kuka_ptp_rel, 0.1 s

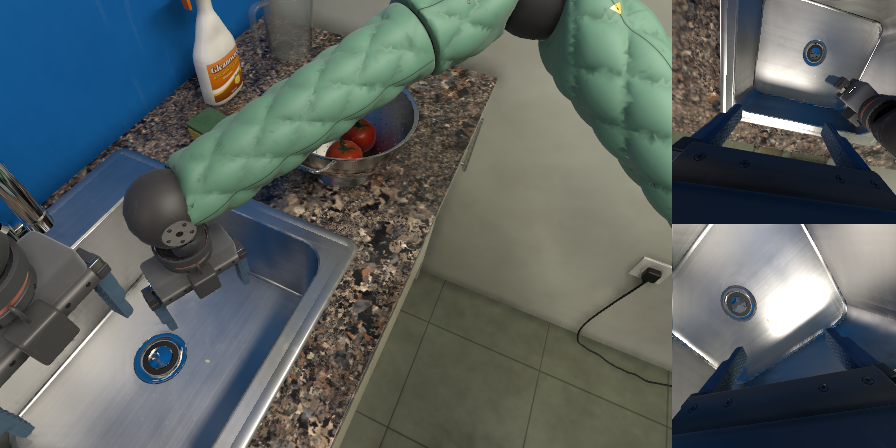R joints 116 33 -120 100 109 -72 83, 799 -121 912, 0 1 -100, -42 -91 -1, 110. L joints 111 30 -92 95 -72 97 -114, 772 48 1105, 0 0 -100, 0 -100 0, 110. Torso joints 526. Camera 498 71 1495, 26 -55 -80, -90 -44 1

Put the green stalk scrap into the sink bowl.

R: PTP_REL {A1 1.54, A2 0.63, A3 0.15, A4 0.07, A5 1.16, A6 -1.20, A7 -0.74}
